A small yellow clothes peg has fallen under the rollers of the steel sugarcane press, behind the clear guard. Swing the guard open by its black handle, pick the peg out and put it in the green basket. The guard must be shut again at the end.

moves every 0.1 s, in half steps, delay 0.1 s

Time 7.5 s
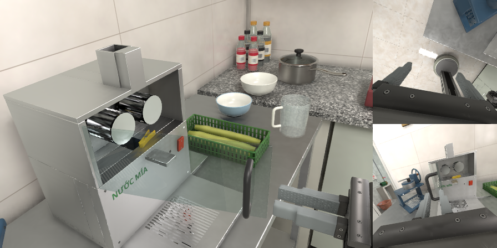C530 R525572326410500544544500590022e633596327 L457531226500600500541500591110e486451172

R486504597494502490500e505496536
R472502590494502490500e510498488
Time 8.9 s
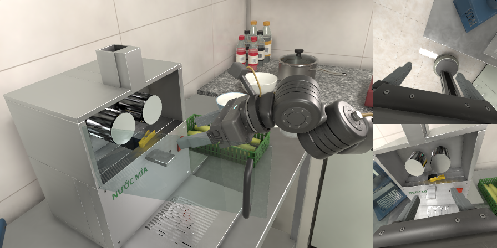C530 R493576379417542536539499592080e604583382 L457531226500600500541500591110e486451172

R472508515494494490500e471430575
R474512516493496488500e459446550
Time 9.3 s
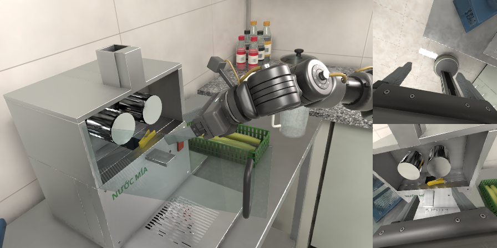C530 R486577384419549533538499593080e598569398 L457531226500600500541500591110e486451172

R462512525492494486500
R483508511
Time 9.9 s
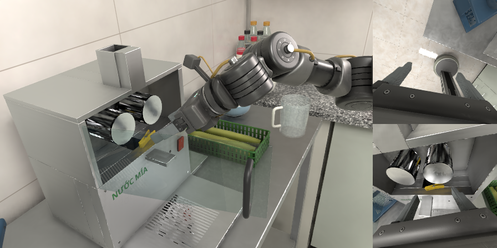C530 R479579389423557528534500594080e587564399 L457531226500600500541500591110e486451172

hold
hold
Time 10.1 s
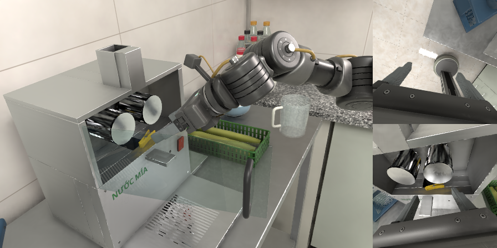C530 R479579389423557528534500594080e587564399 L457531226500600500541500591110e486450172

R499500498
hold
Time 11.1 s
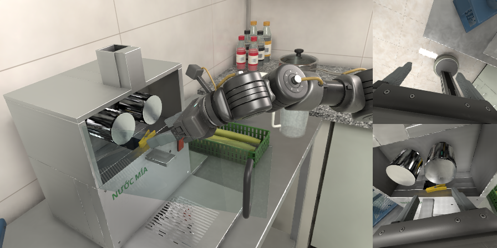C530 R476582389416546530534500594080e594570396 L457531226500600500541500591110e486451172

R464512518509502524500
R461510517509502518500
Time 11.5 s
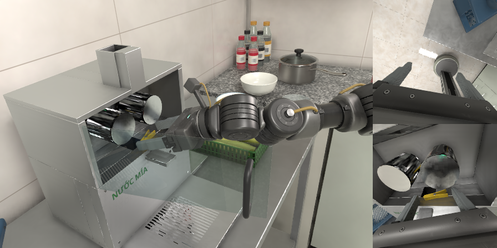C530 R469585393411531533535500594080e594575391 L457531226500600500541500591110e486451172

R483502506
R491500504
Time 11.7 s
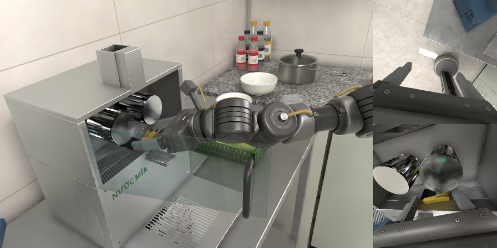C530 R466585393410529533534500594080e592576390 L457531226500600500541500591110e486451172

hold
hold
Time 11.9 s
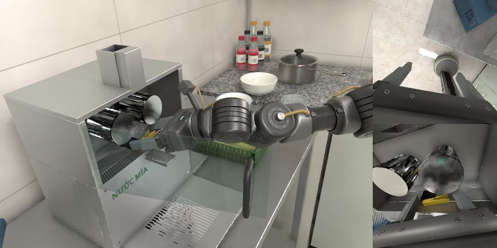C530 R465585394410529533534500594080e591576390 L457531226500600500541500591110e486451172

R500500500500500500497
hold
hold
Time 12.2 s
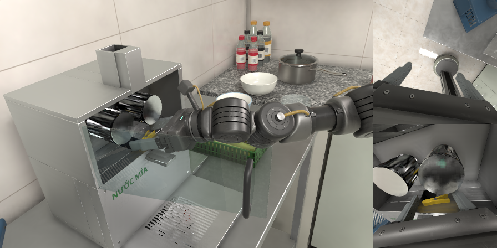C530 R465585394410529533534500594078e591576390 L457531226500600500541500591110e486451172

R500500500500500500497
hold
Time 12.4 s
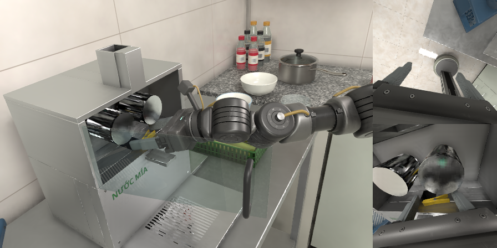C530 R465585394410529533534500594074e591576390 L457531226500600500541500591110e486451172

R500500500500500500497
hold
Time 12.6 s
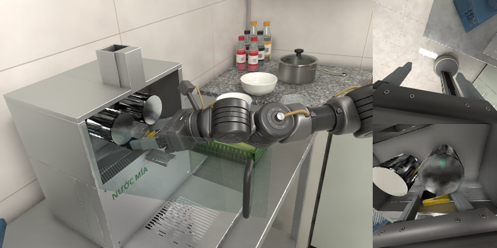C530 R465585394410529533534500594071e591576390 L457531226500600500541500591110e486451172

R502500499500500500497
hold
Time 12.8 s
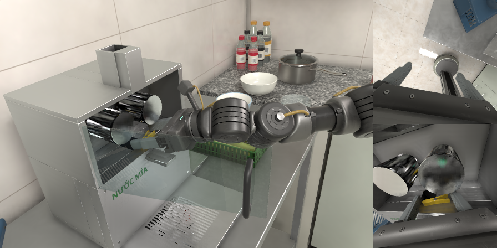C530 R465585394410529533534500594068e591576390 L457531226500600500541500591110e486451172

R500500500500500500497
hold
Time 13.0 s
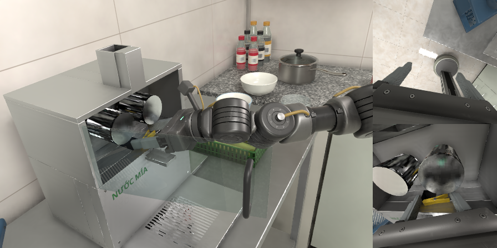C530 R465585394410529533534500594065e591576390 L457531226500600500541500591110e486451172

R500500500500500500497
hold
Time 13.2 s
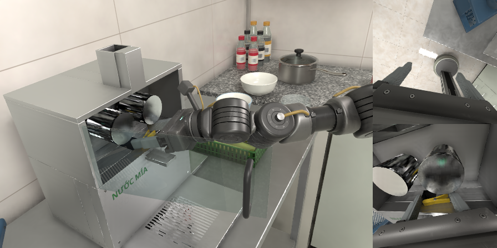C530 R465585394410529533534500594063e591576390 L457531226500600500541500591110e486451172

R500500500500500500497
hold
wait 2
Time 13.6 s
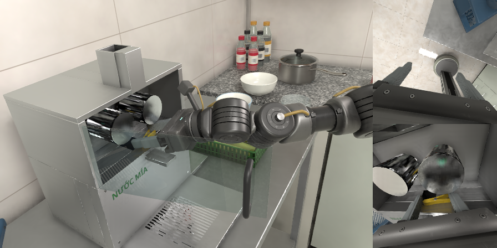C530 R465585394410529533534500594062e591576390 L457531226500600500541500591110e486451172

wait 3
R502498499
hold
hold
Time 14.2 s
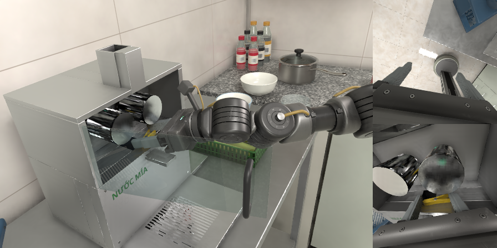C530 R465585394410529533534500594062e591576390 L457531226500600500541500591110e486451172

R501500502
hold
R502500499
R509496496
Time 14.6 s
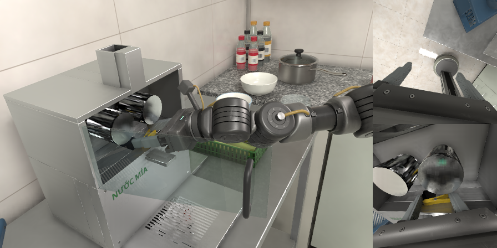C530 R466585394410529533534500594062e591576390 L457531226500600500541500591110e486451172

R521492492
R539490485
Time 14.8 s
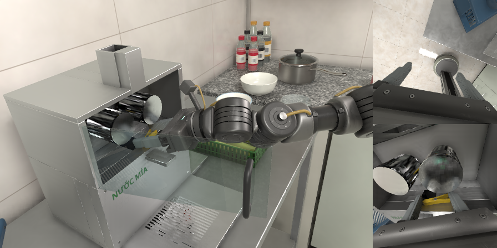C530 R467585393410529533534500594062e591576390 L457531226500600500541500591110e486451172

R558490478
R570492475
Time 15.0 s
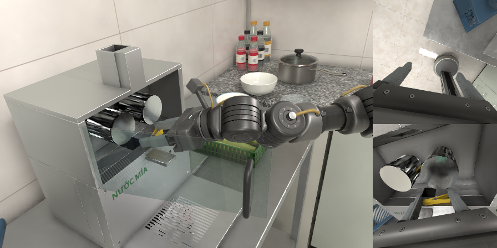C530 R472584392410530533534500594062e595576390 L457531226500600500541500591110e486451172

R576494475e562500504
R575498489500502500500e562492511
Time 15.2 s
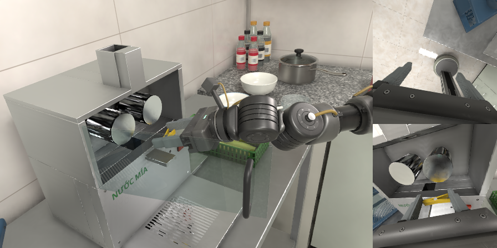C530 R480583389410530533534500594062e601576391 L457531226500600500541500591110e486451172

R571502507499504498500
R567508536496504495500
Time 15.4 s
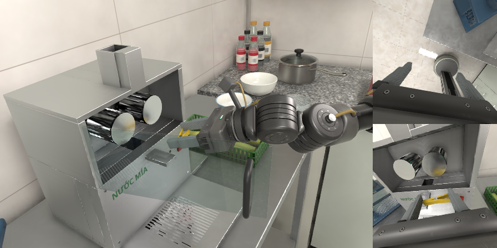C530 R488583388411530534535500594062e608576392 L457531226500600500541500591110e486451172

R563512564495506493500
R560514584496508491500
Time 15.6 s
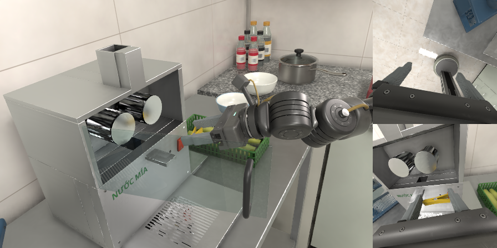C530 R495584393412532535537500593062e615572395 L457531226500600500541500591110e486451172

R560518589496508489500
R558518591494508490500
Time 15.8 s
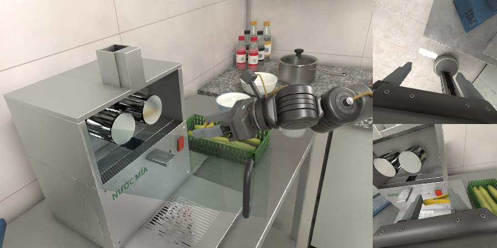C530 R501585402414536537540500592062e621565401 L457531226500600500541500591110e486451172

R558520591494508490500
R554526586496506491500
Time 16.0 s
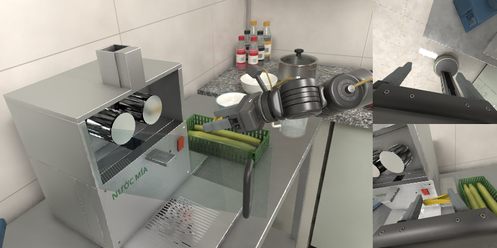C530 R507588412417540538542501591062e627556406 L457531226500600500541500591110e486451172

R553538583496506491500e528440523
R550550579494508490500
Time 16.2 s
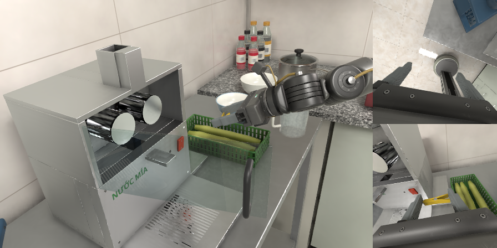C530 R513591421419543540544500590062e631549409 L457531226500600500541500591110e486451172

R545558577494508490500
R543566573496508489500
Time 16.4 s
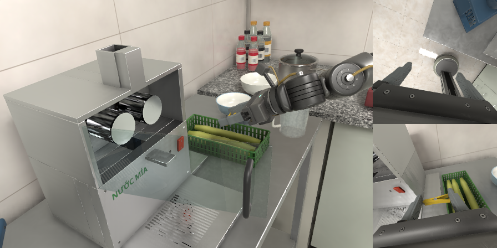C530 R518596430422547541547501588062e633543411 L457531226500600500541500591110e486451172

R542564572496508491500
R536556561496508491500
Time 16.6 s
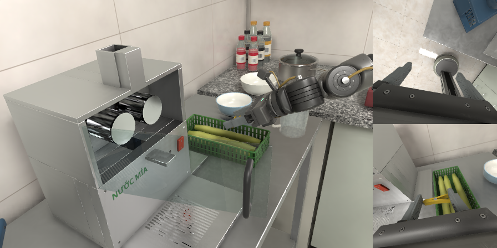C530 R522604438425551542549500587062e634543411 L457531226500600500541500591110e486451172

R530546551497506493500
R518528530
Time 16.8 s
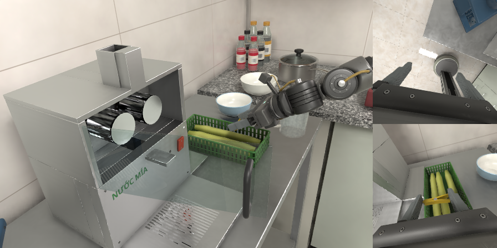C530 R526609444427553543551500586062e634543411 L457531226500600500541500591110e486451172

R506512510
hold
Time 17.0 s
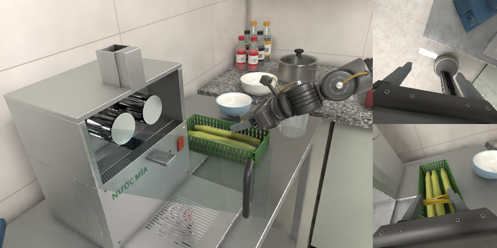C530 R527612447428554544552500586062e634544411 L457531226500600500541500591110e486451172

R500498500
hold
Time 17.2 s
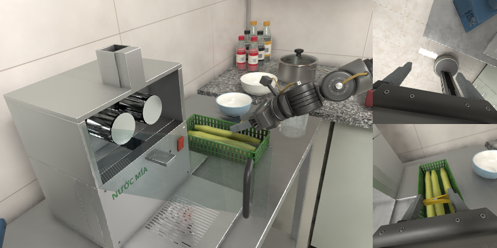C530 R527612447428554544552500585062e634544411 L457531226500600500541500591110e486451172

hold
R496514501
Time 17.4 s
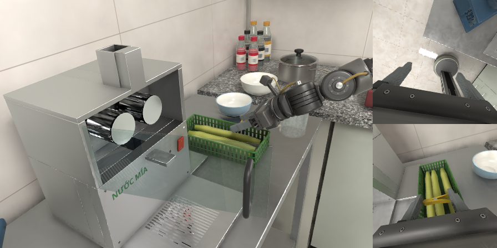C530 R527612447428554544552500585062e634544411 L457531226500600500541500591110e486451172

R493528503
R491538504
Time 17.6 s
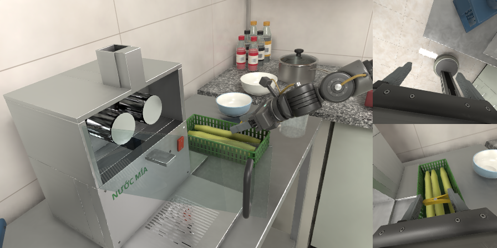C530 R527614447428554544552500585062e633545410 L457531226500600500541500591110e486451172

R490540506
R491536505
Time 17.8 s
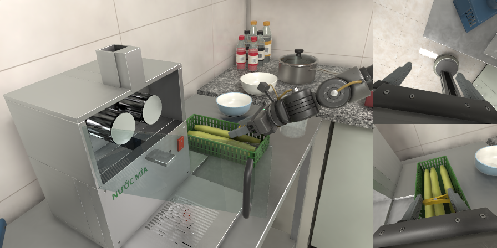C530 R526618448428554544552500585062e632549409 L457531226500600500541500591110e486451172

R495532504
R498524501
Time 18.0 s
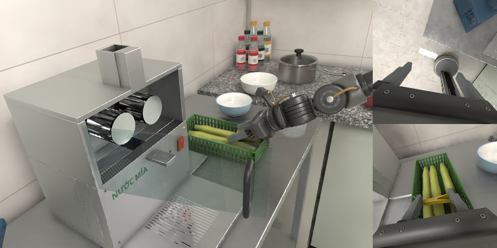C530 R525622448428554544552500585062e630552407 L457531226500600500541500591110e486451172

R500516500500500500507
hold
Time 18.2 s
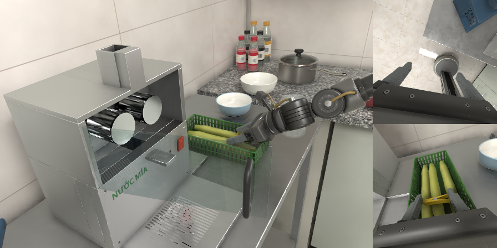C530 R525624448428554544552500585062e629554406 L457531226500600500541500591110e486451172

hold
hold
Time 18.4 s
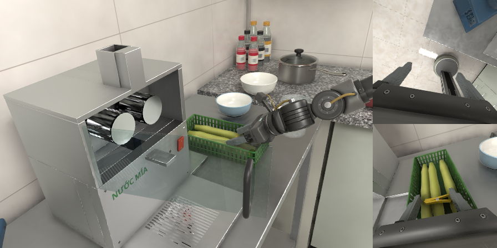C530 R525625448428554544552500585069e628555406 L457531226500600500541500591110e486451172

hold
R500500500
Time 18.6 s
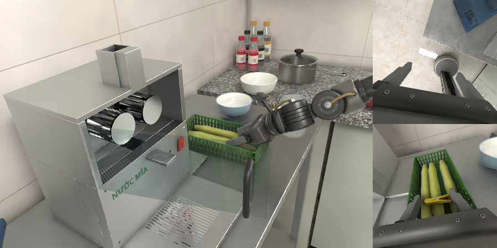C530 R525625448428554544552500585069e628555406 L457531226500600500541500591110e486451172

hold
hold
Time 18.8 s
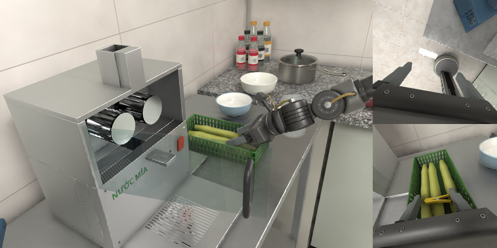C530 R525625448428554544552500585069e628555406 L457531226500600500541500591110e486451172

hold
hold
